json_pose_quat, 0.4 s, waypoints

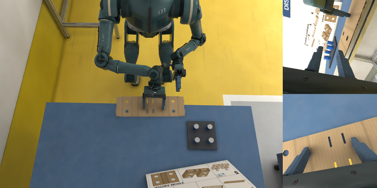R 574 25 18, 63 -2 -77, -3 -100 0, 93. L 469 163 46, 100 -1 1, 1 0 -100, 32. Base. Camera 956 -18 1162, -37 -2 -93, -2 100 -2
{"right": {"position": [0.574, 0.025, 0.018], "rotation": [0.005, 0.942, -0.014, 0.337], "gripper": 0.093}, "left": {"position": [0.469, 0.163, 0.046], "rotation": [0.501, -0.496, 0.497, -0.506], "gripper": 0.032}, "base": [0.000, 0.000, 0.000]}

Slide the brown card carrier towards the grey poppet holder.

{"right": {"position": [0.574, 0.007, 0.032], "rotation": [-0.021, 0.943, 0.047, 0.329], "gripper": 0.047}, "left": {"position": [0.474, 0.174, 0.017], "rotation": [0.503, -0.499, 0.495, -0.504]}}
